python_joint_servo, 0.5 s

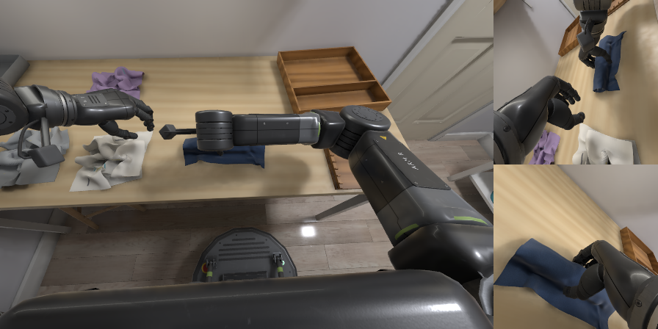R joints 79 9 -83 109 32 -102 90, 460 58 18, 2 0 -100, 100 -2 2, 41, tips 15 6 124, 21 62 127, 4 62 125, -13 60 122, -28 90 109. L joints 78 82 -62 130 88 -52 -10, 430 246 123, 21 0 -98, -57 82 -12, 26, tips 15 -26 124, 21 -67 125, 4 -67 125, -13 -68 121, -28 -69 109. Torso joints 176. Base. Head -3 54. Camera 149 -2 475, 44 -3 -90, -5 -100 1
right.servo_j([1.371, 0.166, -1.449, 1.896, 0.560, -1.775, 1.569])
right.gripper.move(0.041)
right.move_thumb(0.015, 0.006, 0.124)
right.move_index(0.021, 0.062, 0.127)
right.move_middle(0.004, 0.062, 0.125)
right.move_ring(-0.013, 0.060, 0.122)
right.move_little(-0.028, 0.090, 0.109)
left.servo_j([1.355, 1.425, -1.081, 2.264, 1.539, -0.908, -0.171])
left.gripper.move(0.026)
left.move_thumb(0.015, -0.026, 0.124)
left.move_index(0.021, -0.067, 0.125)
left.move_middle(0.004, -0.067, 0.125)
left.move_ring(-0.013, -0.068, 0.121)
left.move_little(-0.028, -0.069, 0.109)
torso.move(0.176)
base.move(0.000, 0.000, 0.000)
head.move(-0.055, 0.938)

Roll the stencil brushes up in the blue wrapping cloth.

right.servo_j([1.370, 0.166, -1.450, 1.896, 0.560, -1.773, 1.570])
right.gripper.move(0.026)
right.move_thumb(0.015, 0.024, 0.123)
right.move_index(0.021, 0.051, 0.124)
right.move_middle(0.004, 0.059, 0.124)
right.move_ring(-0.013, 0.059, 0.121)
left.move_thumb(0.015, -0.027, 0.124)
